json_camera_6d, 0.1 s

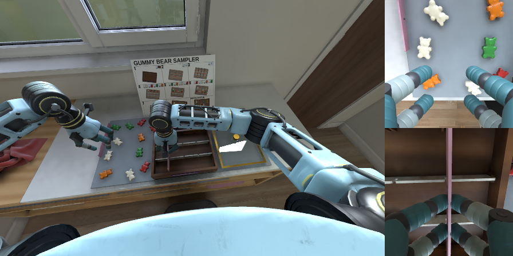R -107 88 563, -7 57 82, -99 6 -12, 0, tips 19 -6 129, 19 6 130, -19 6 130, -19 -6 130. L -343 57 487, 0 56 83, 99 -9 6, 35, tips 19 26 131, 19 -26 131, -19 -26 131, -19 26 131. Base. Camera 593, 0 -56 -83
{"right": {"position": [-0.107, 0.088, 0.563], "rotation": [0.123, 0.817, -0.563, -0.990, 0.063, -0.124], "gripper": 0.000, "thumb": [0.019, -0.006, 0.129], "index": [0.019, 0.006, 0.130], "middle": [-0.019, 0.006, 0.130], "ring": [-0.019, -0.006, 0.130]}, "left": {"position": [-0.343, 0.057, 0.487], "rotation": [-0.114, -0.820, 0.560, 0.993, -0.094, 0.064], "gripper": 0.035, "thumb": [0.019, 0.026, 0.131], "index": [0.019, -0.026, 0.131], "middle": [-0.019, -0.026, 0.131], "ring": [-0.019, 0.026, 0.131]}, "base": [0.000, 0.000, 0.000]}

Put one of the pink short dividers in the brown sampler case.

{"right": {"position": [-0.105, 0.093, 0.571], "rotation": [0.131, 0.816, -0.562, -0.989, 0.066, -0.135], "gripper": 0.000, "thumb": [0.019, 0.021, 0.112], "index": [0.019, -0.032, 0.098], "middle": [-0.019, -0.032, 0.098], "ring": [-0.019, 0.031, 0.098]}, "left": {"position": [-0.343, 0.057, 0.487], "rotation": [-0.114, -0.820, 0.561, 0.993, -0.094, 0.064], "gripper": 0.035, "thumb": [0.019, 0.026, 0.131], "index": [0.019, -0.026, 0.131], "middle": [-0.019, -0.026, 0.131], "ring": [-0.019, 0.026, 0.131]}, "base": [0.000, 0.000, 0.000]}
